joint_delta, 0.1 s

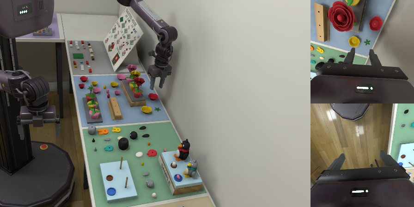R joints -10 2 -2 117 5 -107 43, 390 -223 174, 0 0 -100, 71 71 0, 110. L joints 74 50 -95 62 -70 -1 73, 537 398 149, -1 -1 -100, 49 87 -1, 44. Torso joints 878. Base. Camera 1048 -773 975, -32 74 -59, 85 49 16

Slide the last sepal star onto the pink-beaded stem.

R499500500501500500500500 L495455491406513521459500 B500500500
